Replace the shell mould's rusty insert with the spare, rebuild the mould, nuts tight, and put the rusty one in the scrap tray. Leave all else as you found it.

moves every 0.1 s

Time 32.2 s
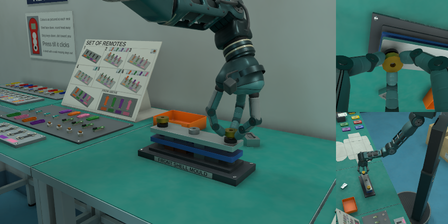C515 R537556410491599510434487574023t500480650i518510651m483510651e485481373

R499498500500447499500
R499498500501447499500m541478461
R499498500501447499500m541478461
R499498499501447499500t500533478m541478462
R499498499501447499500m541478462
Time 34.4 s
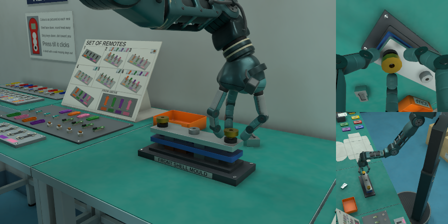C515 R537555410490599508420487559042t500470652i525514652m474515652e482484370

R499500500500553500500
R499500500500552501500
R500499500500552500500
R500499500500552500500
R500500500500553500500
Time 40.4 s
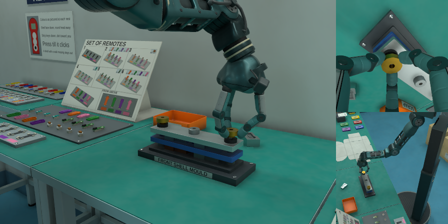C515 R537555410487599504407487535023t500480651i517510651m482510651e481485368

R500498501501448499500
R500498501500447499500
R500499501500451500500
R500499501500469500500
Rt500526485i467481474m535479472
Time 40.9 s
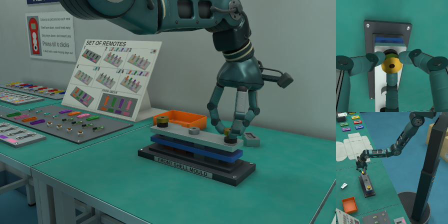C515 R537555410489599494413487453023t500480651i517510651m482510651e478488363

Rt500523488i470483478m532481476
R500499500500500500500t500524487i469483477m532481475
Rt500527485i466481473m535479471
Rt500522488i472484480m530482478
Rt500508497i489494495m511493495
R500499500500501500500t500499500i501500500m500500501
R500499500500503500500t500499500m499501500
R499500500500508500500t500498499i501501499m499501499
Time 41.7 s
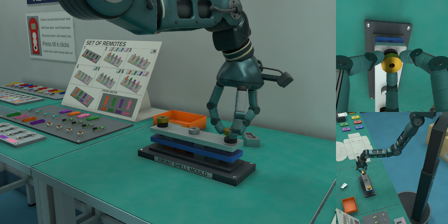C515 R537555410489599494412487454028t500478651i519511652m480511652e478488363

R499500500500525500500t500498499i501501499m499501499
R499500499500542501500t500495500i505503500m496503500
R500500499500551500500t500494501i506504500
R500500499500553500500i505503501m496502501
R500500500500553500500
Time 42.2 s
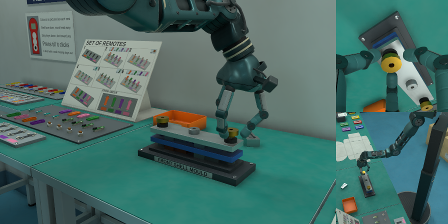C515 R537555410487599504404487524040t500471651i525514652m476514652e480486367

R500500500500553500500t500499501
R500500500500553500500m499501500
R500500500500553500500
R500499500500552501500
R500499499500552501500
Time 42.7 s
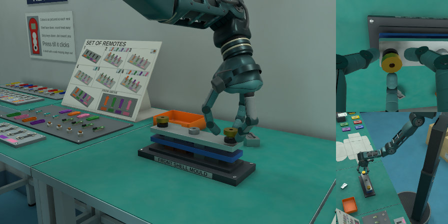C515 R537555410496599513466486593042t500470652i526515652m475515652e487479374

R500499500500553500500
R499500500500553500500
R499500500500552501500
R500500500500552501500
R500499500500553500500
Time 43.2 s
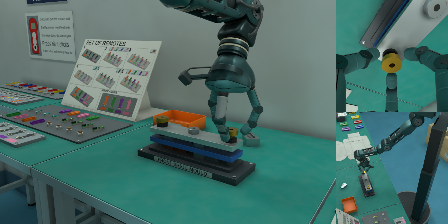C515 R536555410508599511558486580042t500470652i526515652m474515652e495473377

R500499500500553500500
R500500500500552500500
R500500500500552500500
R500500500501553501500
R500500501501553500500
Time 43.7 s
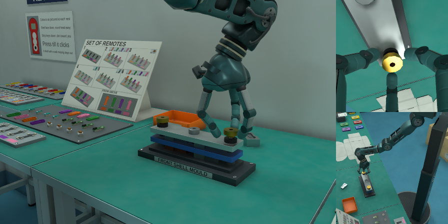C515 R537555410514599500599486497042t500470652i526515652m474515652e496475372

R500500500500552500500
R500500500500552500500
R501500500501553500500
R500500500501553500500
R500500500500552500500
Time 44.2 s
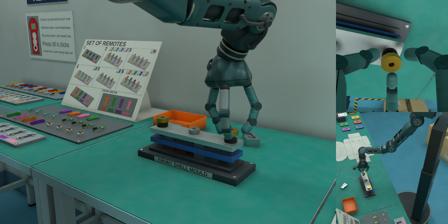C515 R537555410507599489553487416042t500470652i526515652m474515652e488483365

R500500500500552500500
R501500500500553500500
R500500500501553500500
R500500500501552500500
R500500500500548500500
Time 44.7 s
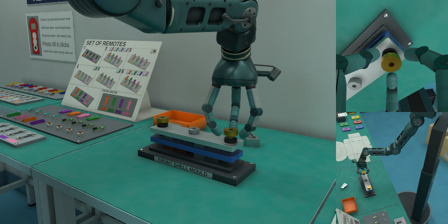C515 R537555410495599488460487409042t500470652i526515652m474515652e481488361

R500499501500531499500
R500500500
R500501500500502500500
R500500500
hold
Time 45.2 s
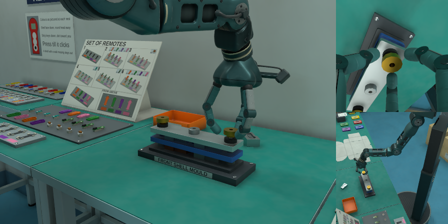C515 R537555410492599490437487424042t500470652i526515652m474515652e479488361

Rt500503500i498499500m502499500
R499500500500498500500t500505500i496498500m504498500
Rt500505500
R500500500500497500500t500505500i496498500m504498500
R500500500500497500500t500504500i496498500m504498500
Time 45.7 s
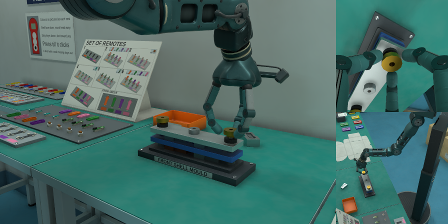C515 R537555410492599490439487422033t500476652i522513652m478513652e479488361

R500500500500496500500t500503500i496498500m504498500
R500500500500492500500t500509496i489493495m511493495
R500500499500476500500t500519490i477487486m523487486
R499500499499458500500t500520489i476486484m525486484
R499499500499449500500i477487485
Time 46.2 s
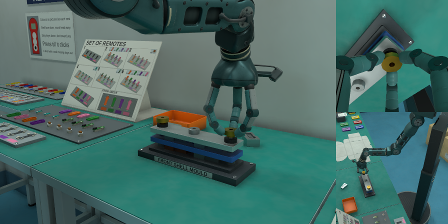C515 R537555410497599487470487406025t500479651i518510651m482510651e481488361

R499499500500447500500t500523487i473484481m528484481
R499499499500447501500t500528483i467481474m533481474
R500499499500448501500t500531481i465479471m536479471
R500499499500448500500
R499499499500447500500
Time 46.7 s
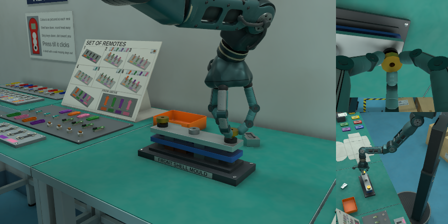C515 R537555410509599490561487422024t500480651i517510651m483510651e489482365

R499499499500447500500t500526485i470482478m530482478
R500499499499448500500t500523488i473484482m527484482
R500499499499448500500t500526485i470482478m530482478
R500499499499448500500t500523488i474484482m526484482
R500499499500448500500t500526485i470482478m530482478
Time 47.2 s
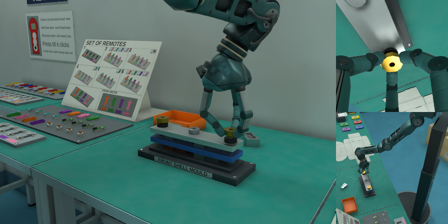C515 R537555410513599501599487506024t500480651i518510651m483510651e496474373

R500499499500447499500t500521489i475485484m524485484
R500499499500447499500i475485484
R500499499500448500500t500523488i474484482m526484482
R500499499500448500500t500526485i470482478m530482478
R500499500499447499500t500529483i467480474m533480474
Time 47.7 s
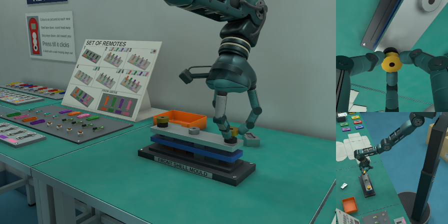C515 R537554410507599512551486585024t500480651i517510651m483510651e495473377

R500500500499447499500t500530481i466479472m534480472
R500500499500448500500i466480473
R500500499500448500500i467480473m533480473
R501500500500448499500t500531481i466479472m534479472
R501500500500448499500t500531480i466479471m535479471
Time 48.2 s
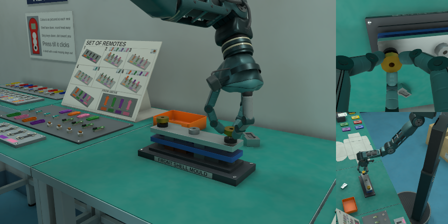C515 R537555410496599513467487593023t500479651i517510650m483510651e487480374

R500499500500447500500i466479471m535479471
R500499500500447500500i466479471m535479471
R501500500500448499500t500532480i466479472m535479471
R500499500500448499500t500532479i465478471m535478470
R500498500500448500500t500532479i465478470m536478469
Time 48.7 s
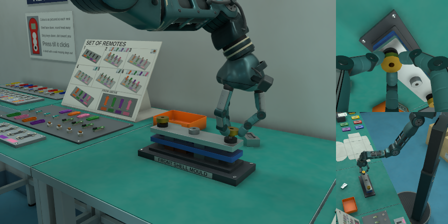C515 R537554410487599502402487516023t500479651i517510650m483510651e480486367

R500498500500448500500i465478471m535478470
R500499500501451500500i466478471m535478470
R501499500501469499500i466478471m535478470
R501499500i466478471m535478470
R500499500500498500500t500531481i468479474m533479473
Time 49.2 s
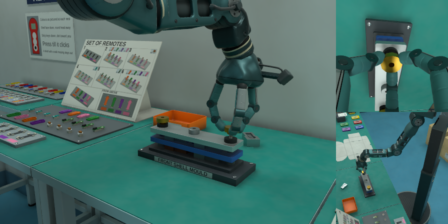C515 R537554410489599494413488453023t500479651i517510650m483510651e478488362

Rt500528484i471481478m530481478
Rt500524487i476483483m525483483
R500498499i476483483m525483482
R497488498i476483483m525483482
R492480496t500524487i476483484m525483483
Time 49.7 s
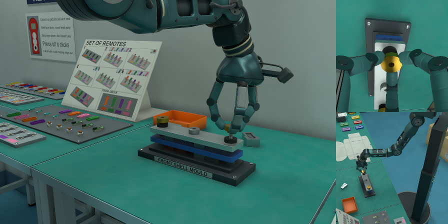C515 R536552410489599494413487452024t500479651i517510650m483510651e477489362

R476489491i476483484m525483483
R461506485t500525486i475482482m526482481
R454518481499501500500t500528483i471480477m529480477
R455523482t500531481i468478474m532479474
R459529484t500532480i467478472m534478472
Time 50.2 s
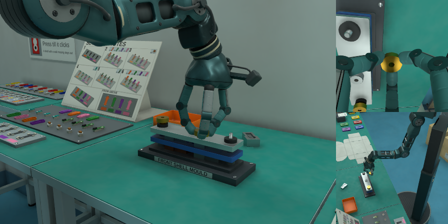C515 R520553404489599494413488453023t500479651i517510650m483510651e462495351

R463534485i467478473m533478472
R469537487i468478473m533478472
R475538490t500531480i468478473m533478473
R485533494i468478473m533478473
R494525498i468478473m533478473
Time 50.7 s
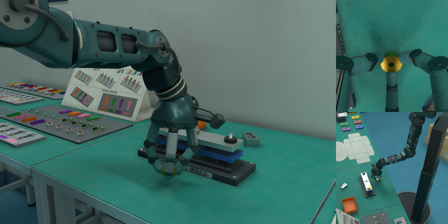C515 R503574397489599493413487453023t500479651i517510650m483510651e454496343

R500513500t500532480i468477473m533478472
Rt500532479i467477472m533477471
Rt500533479i465476470m535476469
R500502500500500501500t500533478i465476468m536476468
Rt500534477i464476467m536476467
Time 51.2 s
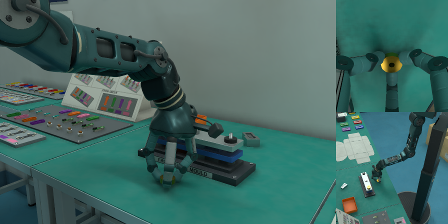C515 R502576397489599494413488453023t500480651i517510650m483510650e454496343

Ri464476468m536476467
Rt500527485i471480478m529480478
Rt500510496i489492495m511492495
Rt500499500i500500501m500500501
Rt500499500i501500500m499500500
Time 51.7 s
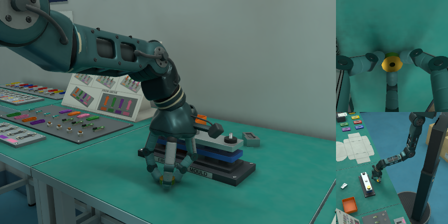C515 R502576397489599494413488453027t500479651i519511652m481511652e454496343

Rt500498500i500500499m499500499
R501502500t500497500i501500499m499500499
Rt500492501i504502499m496503499
Rt500488502i506504500m493504500
Rt500486503i507504501m494504501
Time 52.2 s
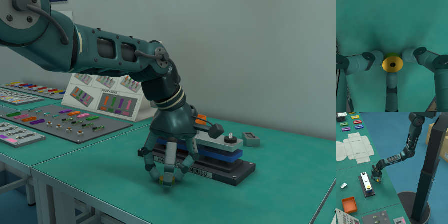C515 R503577397489599494413487453034t500477649i523513651m477513651e454496343

Rt500486504i504503501
Rt500486504i502501501
Rt500487504
R500500500t500486504
R500489501499501500500t500486504
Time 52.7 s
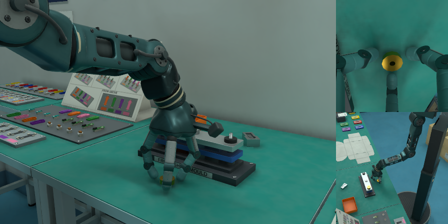C515 R502575397489599494412488453048t500466653i527516652m473515652e454496343

R500477504499503501500t500488503
R500468516500512501500t500502500
R498465529500521500500t500509498
R497465537500526500500t500509498
R497468541500528500500t500506499
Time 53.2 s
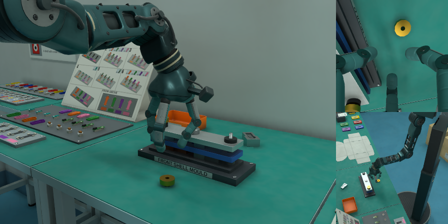C515 R502560408488599498403488478047t500466653i527516652m473515652e457495349

R497471543500530501500
R497474544500532501500
R496480546500534501500
R496488546500533500500
R497501538500527500500
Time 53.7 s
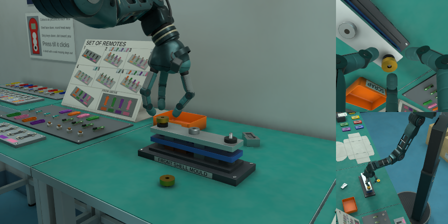C515 R500549432488599505407487536046t500469653i527516652m473515652e465487374

R498513526500519500500
R499519512500510501500
R499518503500506501500
R499511499500521500500
R499504499501540500500
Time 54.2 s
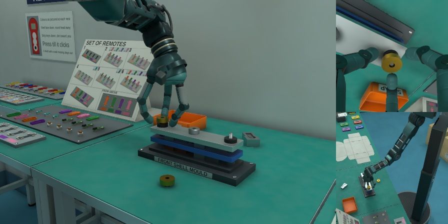C515 R499556439491599509428487568046t500469653i527516652m473515652e469480385

R500500500501550500500
R500500500500552500500
R500500500499552500500
R500500499500551500500
R500499499500551500500
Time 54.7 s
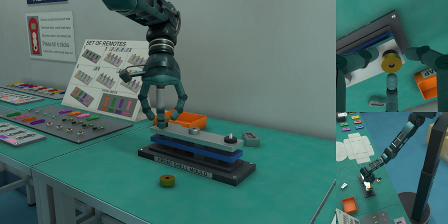C515 R499556439503599513513486598046t500469653i527516652m473515652e474473392

R500499500500552501500
R500500500500552501500
R500500500500551500500
R500500500500551500500
R500500500500552500500
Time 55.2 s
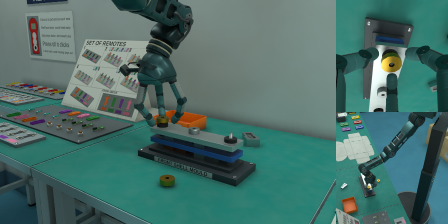C515 R500556439512599506588486546046t500469653i527516652m473515652e478473390

R500500500501552500500
R500500500501551500500
R500500500500551501500
R500500501500551501500
R500500501500551500500
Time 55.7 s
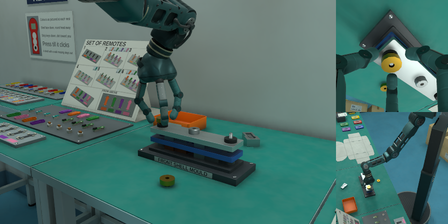C515 R500556439512599495592487463046t500469653i527516652m473515652e476481381

R500500500500552499500
R500500500501552500500
R500500500501548500500
R500500500501530500500
R500500500500511500500
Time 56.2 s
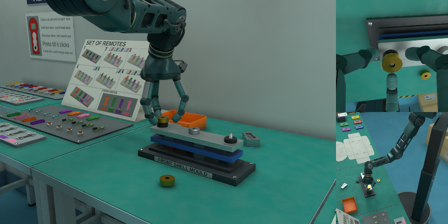C515 R499556439504599488533487407046t500469653i527516652m473515652e470486373

hold
hold
hold
hold
R500500499500499500500t500505500i495497500m504498500
R500500499500498500500i491495500m509495500
